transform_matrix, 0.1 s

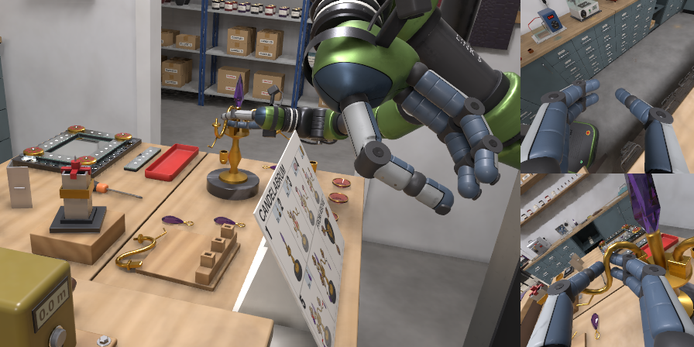R 295 -684 233, 61 -77 -18, -76 -50 -42, 6, tips 0 -12 145, 12 11 146, -12 11 147. L 514 188 468, -20 82 -54, 97 10 -21, 22, tips 0 20 146, 12 -19 147, -12 -19 147. Base. Camera 797 408 602, -45 -80 -39, -89 45 9
right matrix: -0.235 -0.756 0.611 0.295 -0.398 -0.498 -0.770 -0.684 0.887 -0.424 -0.184 0.233; gripper: 0.006; thumb: 0.000 -0.012 0.145; index: 0.012 0.011 0.146; middle: -0.012 0.011 0.147
left matrix: 0.117 0.972 -0.203 0.514 0.569 0.102 0.816 0.188 0.814 -0.211 -0.541 0.468; gripper: 0.022; thumb: 0.000 0.020 0.146; index: 0.012 -0.019 0.147; middle: -0.012 -0.019 0.147
base: 0.000 0.000 0.000

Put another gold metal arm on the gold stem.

right matrix: -0.236 -0.755 0.611 0.295 -0.400 -0.498 -0.769 -0.684 0.886 -0.426 -0.184 0.233; gripper: 0.000; thumb: 0.000 -0.004 0.142; index: 0.012 0.003 0.143; middle: -0.012 0.000 0.143
left matrix: 0.118 0.972 -0.203 0.514 0.569 0.102 0.816 0.189 0.814 -0.212 -0.542 0.468
